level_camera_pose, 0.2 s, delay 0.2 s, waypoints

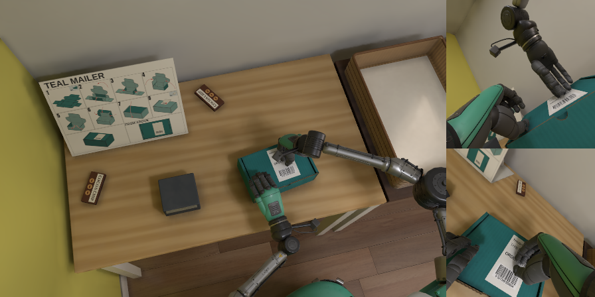R 204 1223 447, 3 96 -28, -36 28 89, 8, tips 15 35 124, 21 58 125, 4 58 125, -12 60 122, -27 62 109. L 127 1215 375, -30 56 78, 20 83 -52, 22, tips 15 -29 124, 21 -66 125, 4 -66 125, -13 -66 121, -27 -69 110. Base. Camera 2121, 0 93 37, 100 0 0
R551806362503596472464528589008t500500500i500500500m500500500r500500500l500500500 L532804344470556578520583448022t500500500i500500500m500500500r500500500l500500500 B500500500

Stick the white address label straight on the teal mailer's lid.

R551807362503596471464528589010i500502500m500502500l500499500 L532804344470556577520583448029t500507501
